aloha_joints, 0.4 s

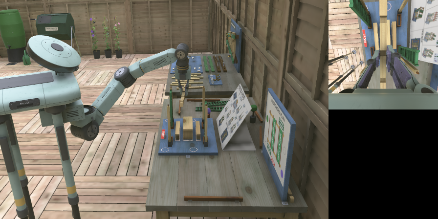R joints -34 122 78 66 79 114 -96, 794 1 323, 12 21 -97, 88 -48 0, 16. Torso joints 614. Base. Camera 78 -1602 962, 32 86 -39, 93 -36 -4
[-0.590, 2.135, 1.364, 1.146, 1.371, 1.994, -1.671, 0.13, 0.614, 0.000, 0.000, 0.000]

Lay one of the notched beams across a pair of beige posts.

[-0.820, 2.131, 1.270, 1.305, 1.353, 2.007, -1.697, 0.00, 0.615, 0.000, 0.000, 0.000]
